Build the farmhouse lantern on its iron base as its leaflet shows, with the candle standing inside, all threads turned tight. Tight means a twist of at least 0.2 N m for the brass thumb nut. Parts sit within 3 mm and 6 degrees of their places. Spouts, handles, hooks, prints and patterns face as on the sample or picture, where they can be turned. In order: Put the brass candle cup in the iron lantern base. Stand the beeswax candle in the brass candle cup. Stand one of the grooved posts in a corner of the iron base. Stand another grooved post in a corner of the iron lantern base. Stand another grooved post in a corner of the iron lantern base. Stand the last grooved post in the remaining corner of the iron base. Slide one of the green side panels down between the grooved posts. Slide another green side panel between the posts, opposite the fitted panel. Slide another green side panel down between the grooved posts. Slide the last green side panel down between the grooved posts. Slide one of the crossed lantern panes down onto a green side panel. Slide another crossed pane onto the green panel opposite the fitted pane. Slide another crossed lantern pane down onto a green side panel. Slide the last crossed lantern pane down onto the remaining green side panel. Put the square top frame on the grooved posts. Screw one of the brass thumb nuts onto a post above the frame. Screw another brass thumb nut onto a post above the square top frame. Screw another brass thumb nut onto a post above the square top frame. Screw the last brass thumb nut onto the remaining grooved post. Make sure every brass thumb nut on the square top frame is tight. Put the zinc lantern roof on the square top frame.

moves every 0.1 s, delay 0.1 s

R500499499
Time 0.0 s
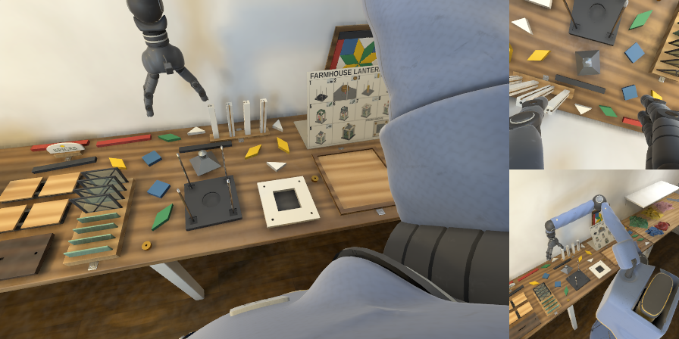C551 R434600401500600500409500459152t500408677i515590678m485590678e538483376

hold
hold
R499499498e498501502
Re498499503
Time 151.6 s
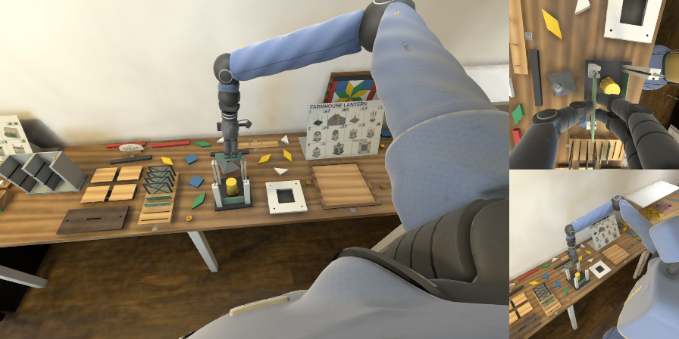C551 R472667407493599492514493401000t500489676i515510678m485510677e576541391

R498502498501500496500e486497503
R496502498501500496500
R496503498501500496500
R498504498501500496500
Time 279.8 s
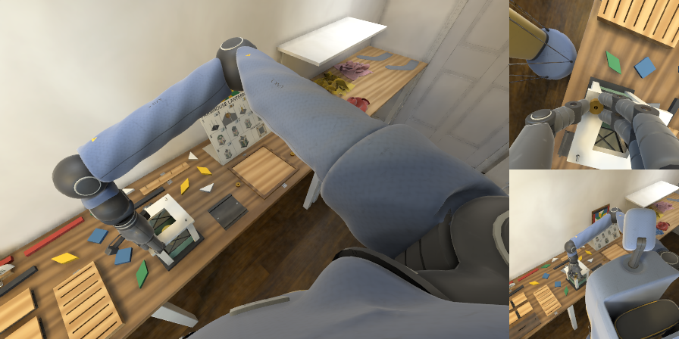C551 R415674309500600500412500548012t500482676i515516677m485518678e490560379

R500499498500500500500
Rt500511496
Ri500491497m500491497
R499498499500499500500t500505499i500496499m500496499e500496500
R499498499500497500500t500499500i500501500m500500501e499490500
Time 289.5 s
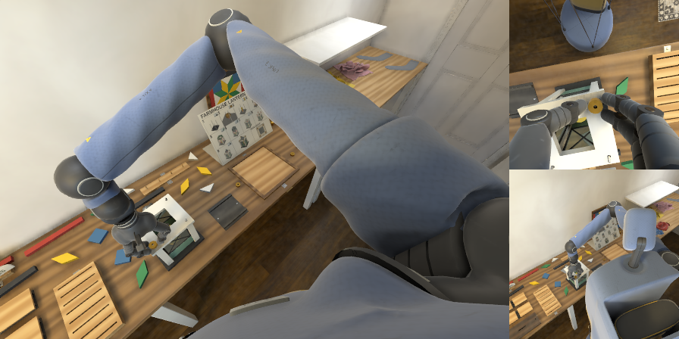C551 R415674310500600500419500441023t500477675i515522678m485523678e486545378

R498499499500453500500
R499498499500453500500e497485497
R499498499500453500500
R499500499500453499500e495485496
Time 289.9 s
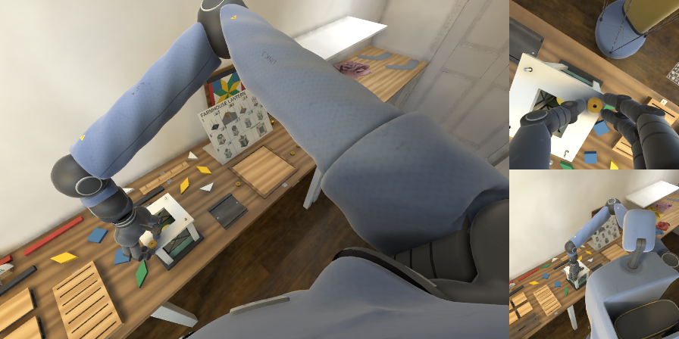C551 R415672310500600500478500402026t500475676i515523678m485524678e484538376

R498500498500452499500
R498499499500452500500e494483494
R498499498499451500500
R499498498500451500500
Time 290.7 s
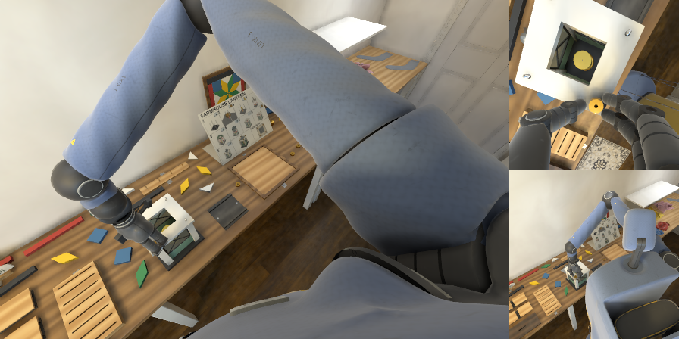C551 R414673309500600500595500470026t500475676i515523678m485524678e477523369

R500499498500451499500
R500499498500451499500
R500499497499451500500e493485490
R500499498499451500500
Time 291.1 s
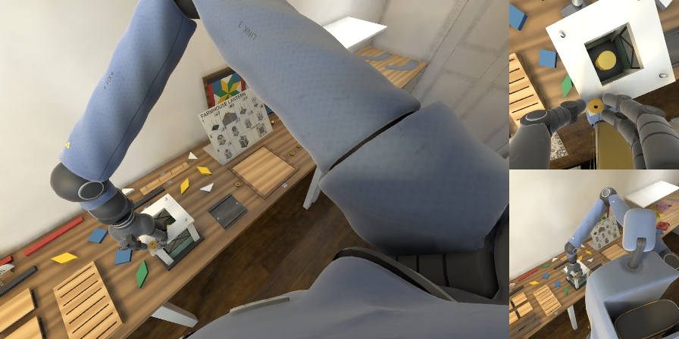C551 R414673309500600501590499543026t500475676i515523678m485524678e473516365

R500498498500451500500
R501499498500451500500e492483487
R501499498500451500500
R501499499500451500500
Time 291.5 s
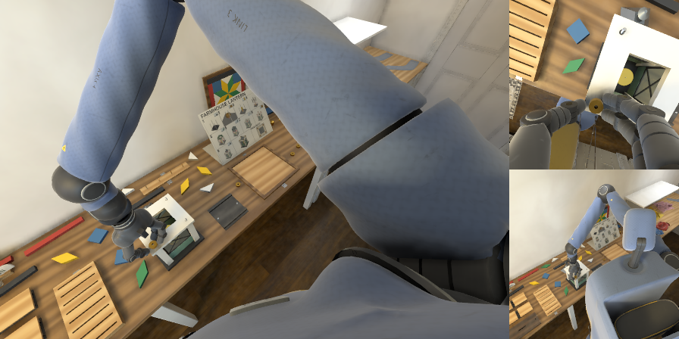C551 R414673309500600500536500593026t500475676i515523678m485524678e469508359

R500498499500450500500
R500498500500451500500e491484484
R501499499500451499500
R501499499500455499500
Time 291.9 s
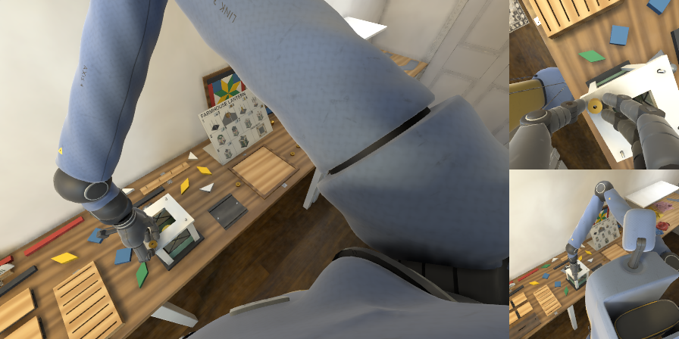C551 R415673309500600500463500593026t500475676i515523678m485524678e465500352

R500499499500474500500
R500499500500492500500
hold
hold
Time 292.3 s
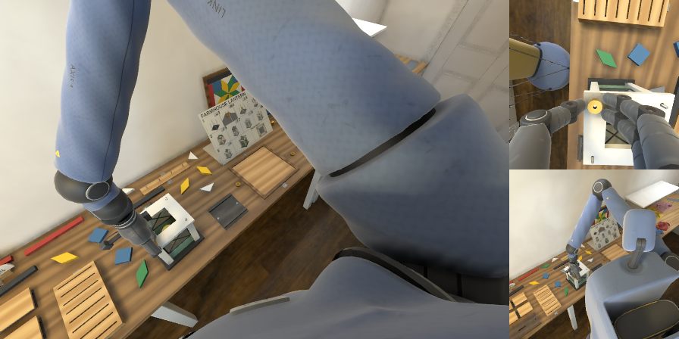C551 R415673309500600500428500569026t500475676i515523678m485524678e463496348

hold
hold
R501499498t500504500i500496500m500496500
R501500498500501500500e506509511
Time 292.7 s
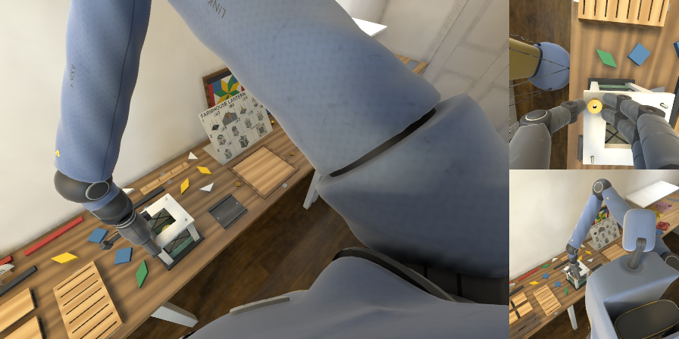C551 R415673309500600500428500569026t500475676i515523678m485524678e463496348

R501500498500503500500t500505500i500496500m500496500e509514516
R501500499500506500500t500504500i500496500m500496500e510516517
R500499499500516500500t500504498i500498499m500497499e516526526
R500499498500528500500t500511495i500492497m500491496e517528527
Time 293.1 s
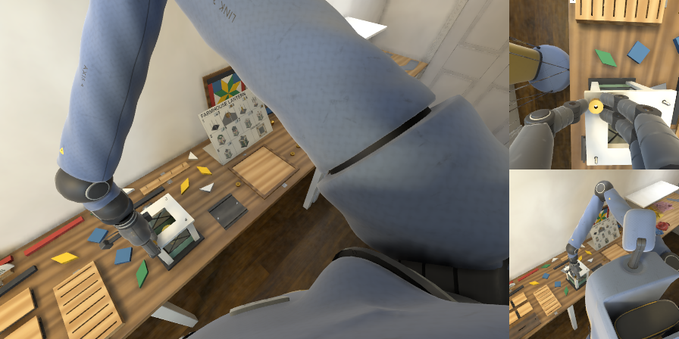C551 R415673309500600500431500573018t500479677i515519678m485520678e466501353

R499500498500539500500t500518492i500487495m500485494
R498499498501545500500t500519492i500486495m500485494
R499499498501548500500t500521491i500485494m500483494
R499499498500548500500t500521490i500485494
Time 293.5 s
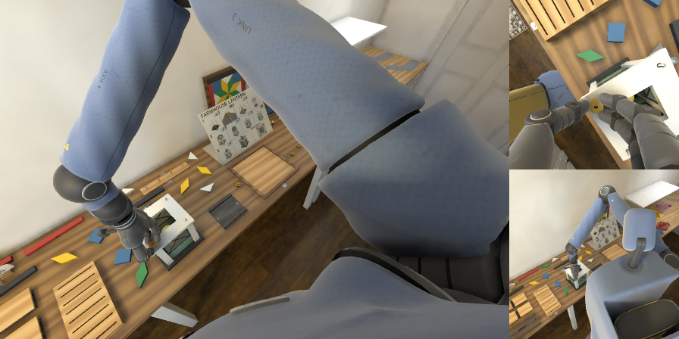C551 R415673308500600500479500598012t500482675i515516677m485517677e471511362

R499499499500548500500t500519491m500484494e509517512
R499499499501549500500t500518491i500486494m500485494
R499499499501549500500t500517492i500487495
R500499499500548500500m500486495
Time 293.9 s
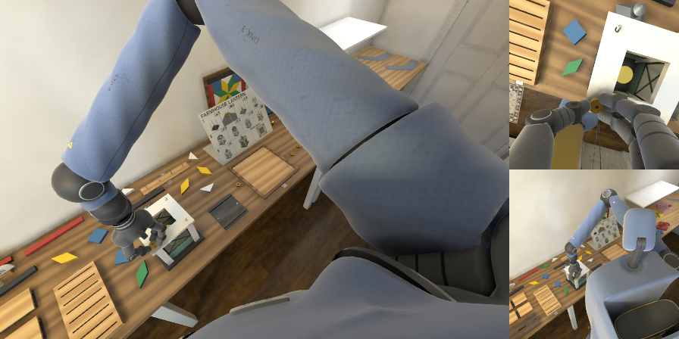C551 R414674309500600500559500581011t500483675i515517677m485517677e475519367

R500499499500548500500e509517510
R500499499500549500500m500487495
R500499499501549500500
R500499499501548500500e509517509
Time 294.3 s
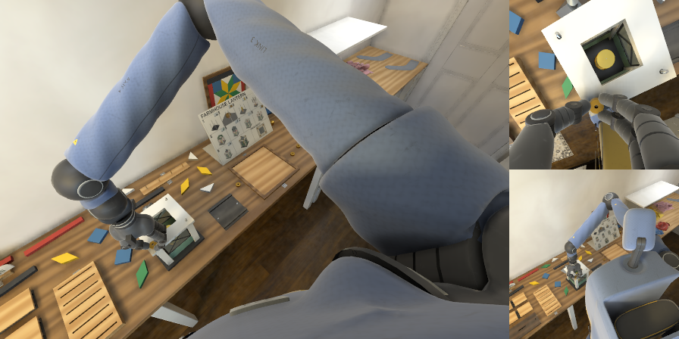C551 R414674309500600500598500520012t500483675i515517677m485517677e479527371

R501499499500548500500
R501499499500549500500
R501499499501549500500e506516506
R501499498501548500500
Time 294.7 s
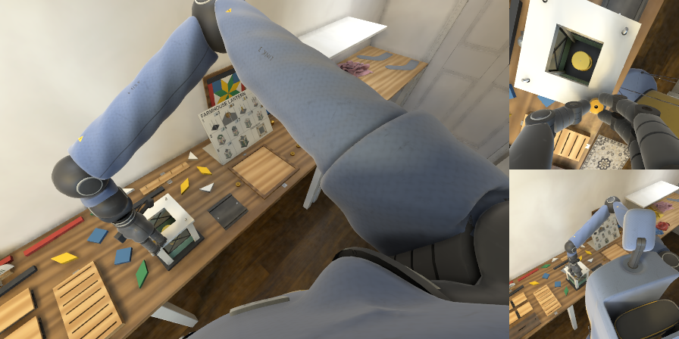C551 R414673310500600500586500448012t500483675i515516677m485517677e483535375

R501499498500548500500e507514505
R501499498500546500500e503505502
R501499498500544500500
R501499497500544500500e506511504
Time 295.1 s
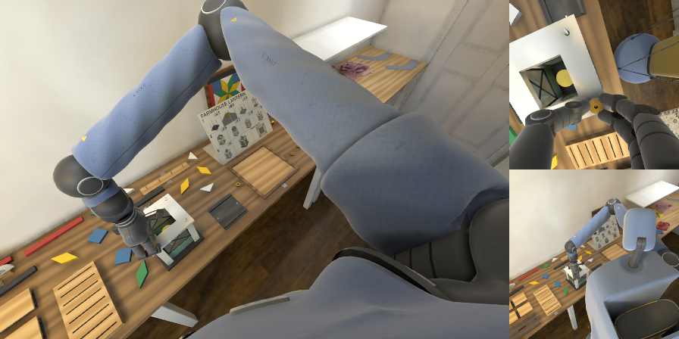C551 R415673310500600500539500408012t500483675i515516677m485517677e484539376

R501499497500546500500
R501499497501548500500
R501499497501547500500e504513503
R500499497500546500500
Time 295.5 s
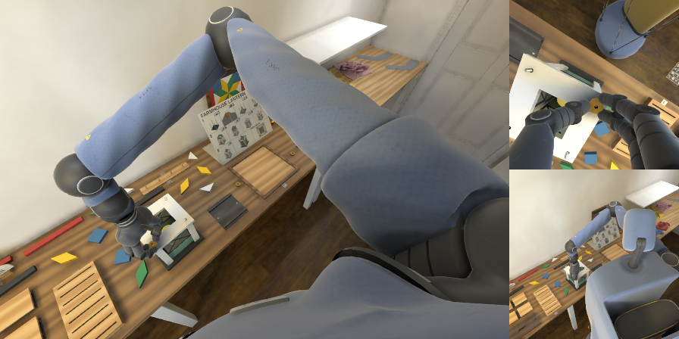C551 R415673310500600500470500405012t500483675i515516677m485517677e487545378

R500499497500547500500
R500499497500547500500
R500499497500546500500t500516493i500488495e504513502
R500499497501546500500
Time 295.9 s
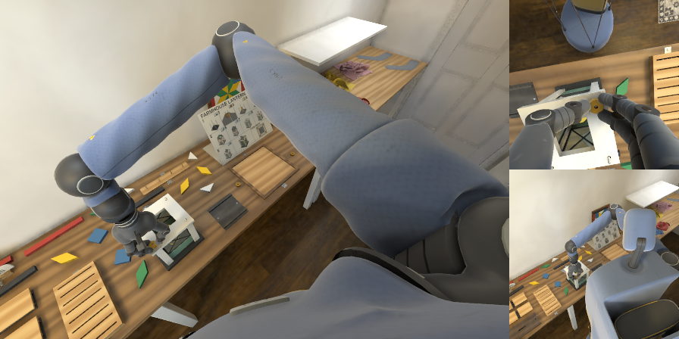C551 R416673310500600500411500455012t500483675i515516677m485517677e489552379

R500499496501547500500
R500499497500547500500e505513502
R499499497500546500500
R499499497500542500500
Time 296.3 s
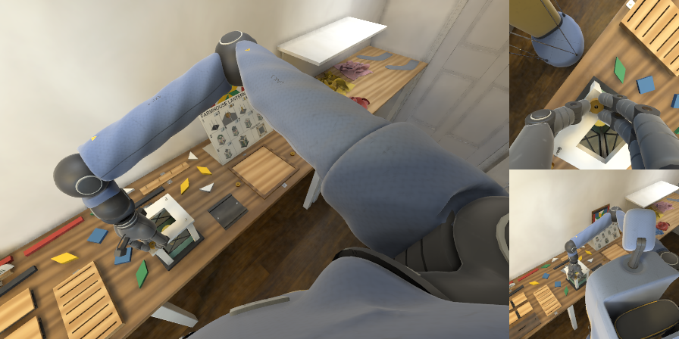C551 R416673309500600500403500525012t500483675i515516677m485517677e490557380

R499499497500525500500
R500499498500508500500
hold
hold
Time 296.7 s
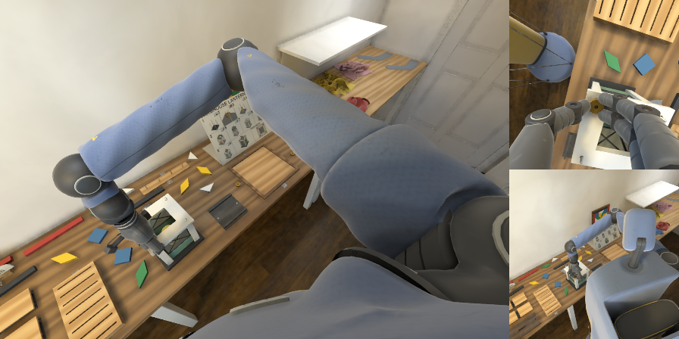C551 R415673309500600500416500553012t500483675i515516677m485517677e491561380

R499498499501498500500t500512495i500491496m500490496e497490499
R499498499500494500500t500503499i500497499m500497499e495484498
R499498500500483500500t500499500i500501500m500501500
R499498500500472500500t500498500i500502500m500502500
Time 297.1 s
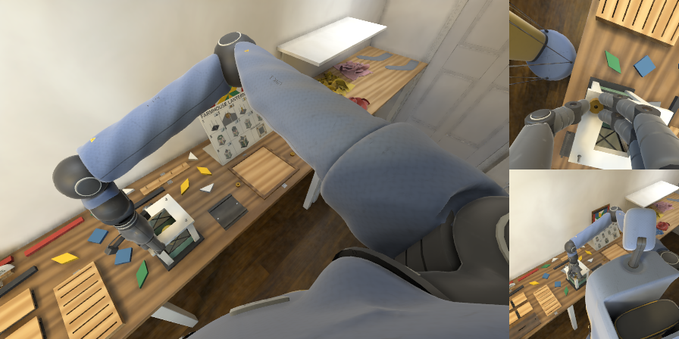C551 R415674309500600500412500547014t500481676i515517677m485518677e489558379

R499498500500462500500t500498500i500503500m500504500e499489500
R499499500500456500500i500503500
R499499500500453499500t500499499i500502500e497487499
R499498500500453499500
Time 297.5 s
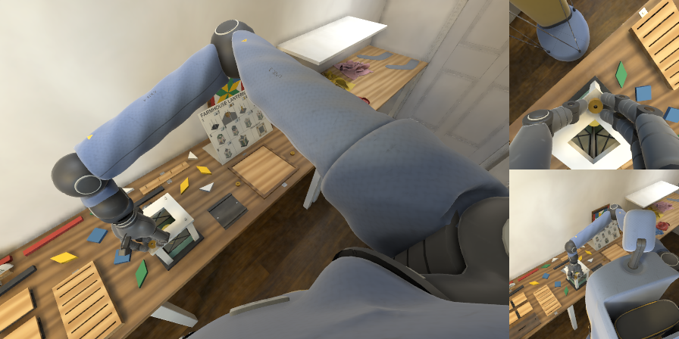C551 R415672309500600500400500498020t500478676i515520677m485521677e488551379

R499499500500453500500e498485499
R499500499499453500500t500499500i500501500m500501500
R499499499500453500500t500498501i500502500
R499499499500453500500t500499501e496486497
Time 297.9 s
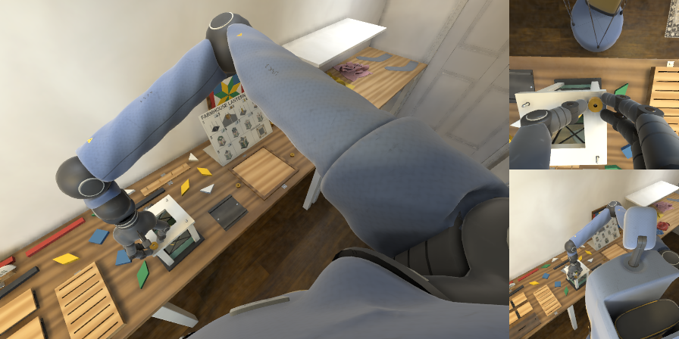C551 R415675310500600500432500426022t500477675i515521677m485522677e487548378

R499498499500453500500
R499499499500453500500t500499501i500501501m500501501
R499499499500453500500i500501501e495485496
R499499499500453499500
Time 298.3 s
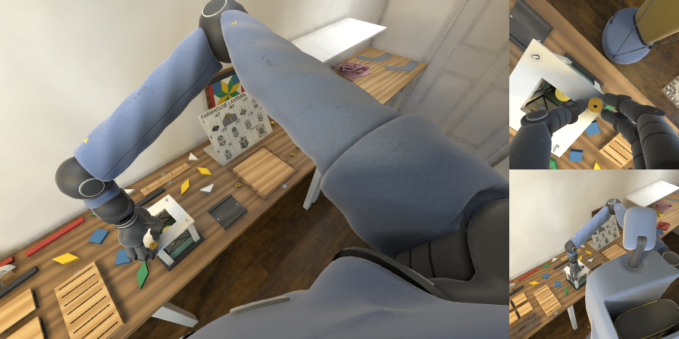C551 R415675310500600500489500401024t500476676i515523677m485523677e484541376

R498499498500452500500t500499500m500501500
R498499498500451500500e495484494
R499498498500451500500
R499498498500451500500
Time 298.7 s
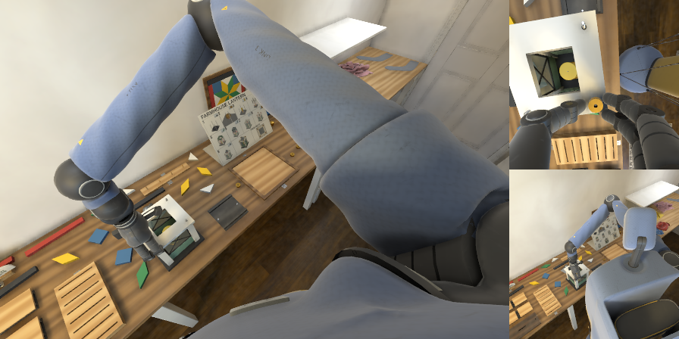C551 R414674310500600500566500425027t500475677i515524678m485524678e481532374

R499498498500451500500e493482492
R499500498500451499500
R499499498500451499500
R499499498499451500500e494485492
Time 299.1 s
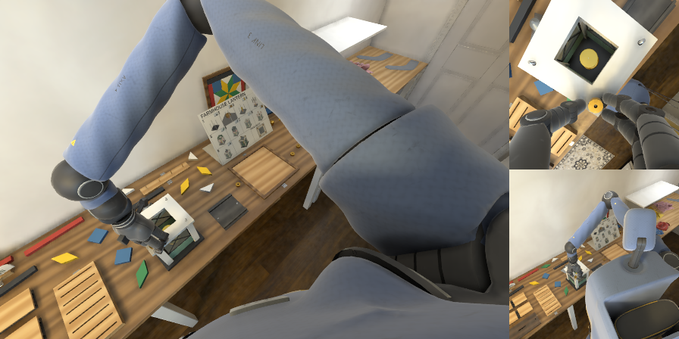C551 R414673309500600501599500490027t500475677i515524678m485524678e477524370

R500499498499450500500
R500499498500450500500
R500499498500451500500e492483489
R500499498500451500500
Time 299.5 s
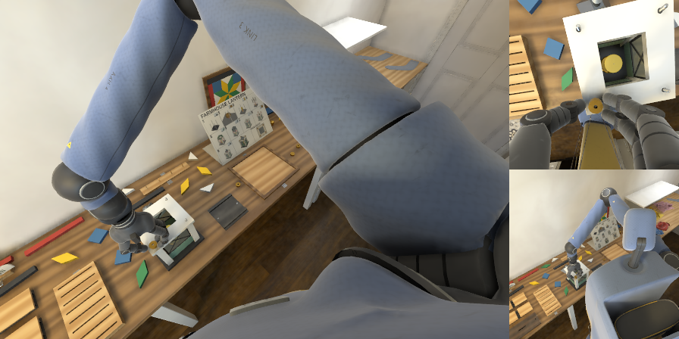C551 R414674309500600500579500561027t500475677i515524678m485524678e474517365

R501498498500451500500
R501498498500451500500e493483488
R501499499500451500500
R501499499500451499500
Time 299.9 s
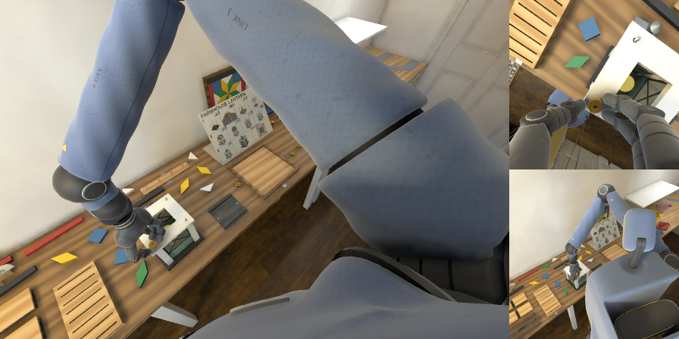C551 R415673309500600501516500599027t500475677i515524678m485524678e470508359

R500499499500451499500e491484486
R500499499499451500500
R500499499499452500500
R501499500500466500500e493489488
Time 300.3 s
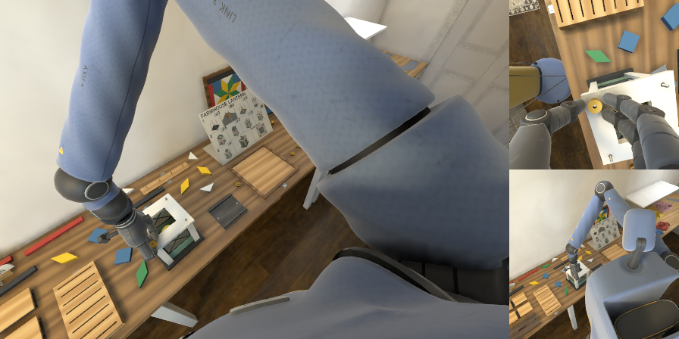C551 R415673309500600500444500583027t500475677i515524678m485524678e466501353

R500498499500486500500
hold
R500499499500500500500
hold
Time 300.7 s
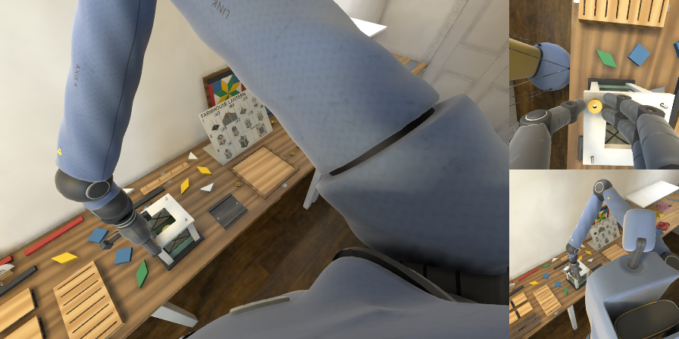C551 R415673309500600500428500569027t500475677i515524678m485524678e464498350

hold
R500499499
hold
R500500500
hold
R500499499
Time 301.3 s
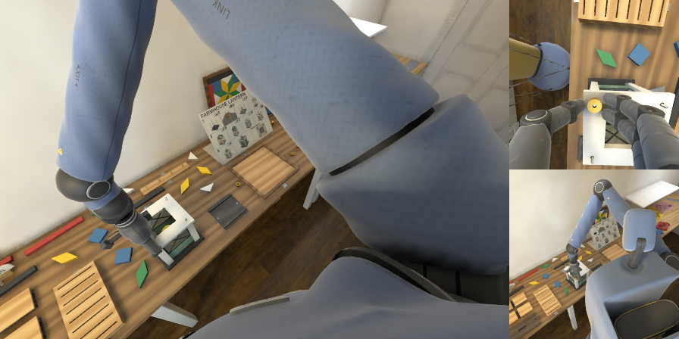C551 R415673309500600500428500569027t500475677i515524678m485524678e464498350

hold
hold
R501500498t500505500i500495500m500495500e503507507
R502502497500501500500e505513511
R501502498500503500500t500505500i500495500m500495500e507514513
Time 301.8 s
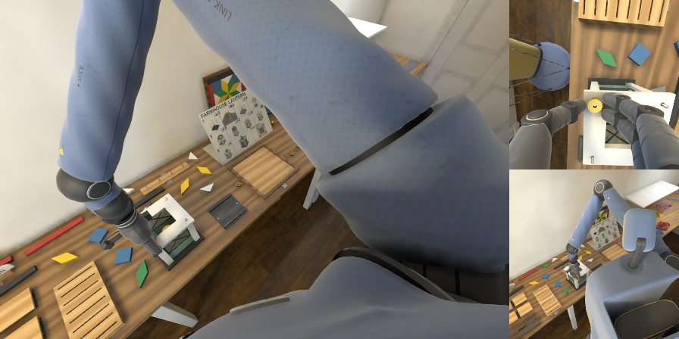C551 R415673309500600500428500569025t500476677i515523678m485523678e465499351

R500500499500506500500t500505500i500495500m500495500e507514512
R500500498500516500500t500500499i500501500m500495500
R500500498500528500500t500506498i500496499m500496499
R499500498500539500500t500517493i500487495m500488495
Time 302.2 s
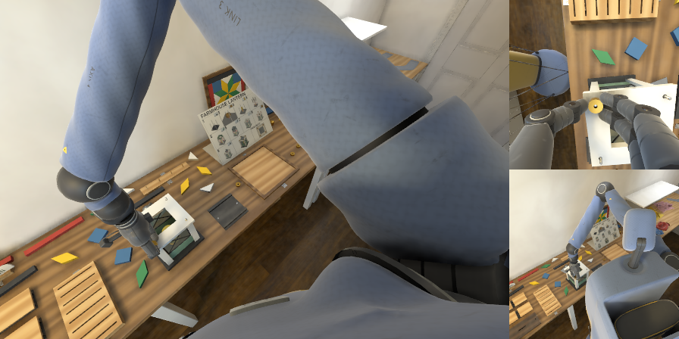C551 R415674309500600500442500581018t500479677i515519678m485519679e468503356

R499500498500546500500t500527487i500479491m500481491
R499500498501548500500t500528485i500478490m500479490
R499499499501549500500t500528486i500477490m500479491
R499499499500549500500e508516511
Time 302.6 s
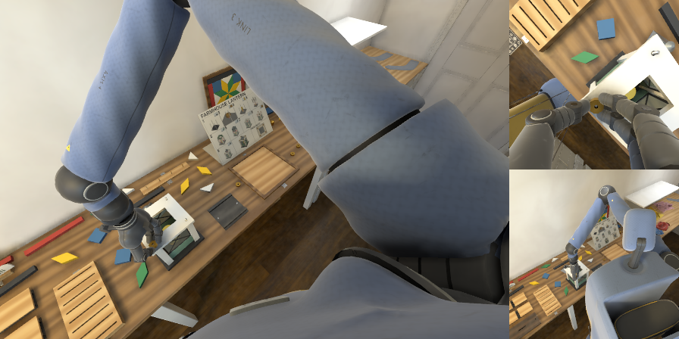C551 R415674309500600500507500600011t500483675i515516677m485516677e471511362

R499499500500549500500
R499499500500548500500
R499499500500548500500
R500499500501543500500
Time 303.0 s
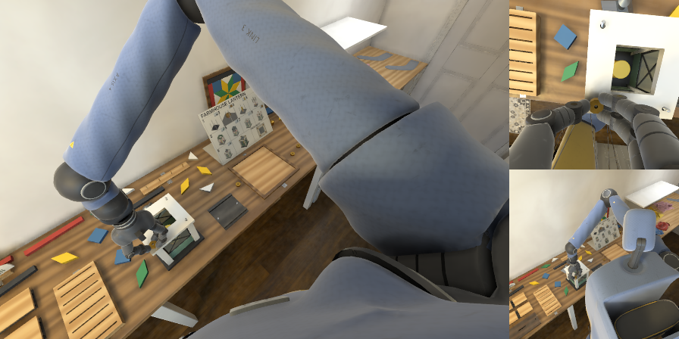C551 R414674309500600500573500569011t500483675i515516677m485516677e475518367

R500499500501524500500
R500499499500507500500
hold
hold
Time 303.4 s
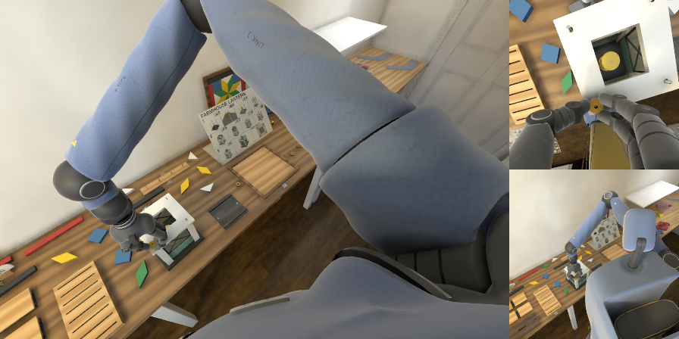C551 R414674309500600500590500543011t500483675i515516677m485515677e477523370

R500499499500508499500
R500499499500518499500e501505502
R500499499501525500500
R500499499501531500500
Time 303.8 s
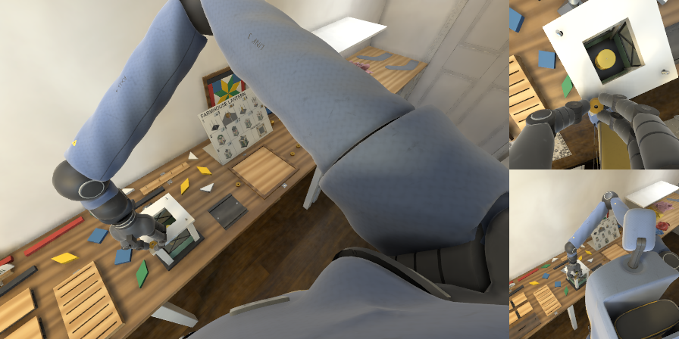C551 R414674309500600500596500526011t500483675i515516677m485515677e478525370

R500499500500534500500
R500499500500534500500
R501499499500534500500e506510505
R501499499500533500500
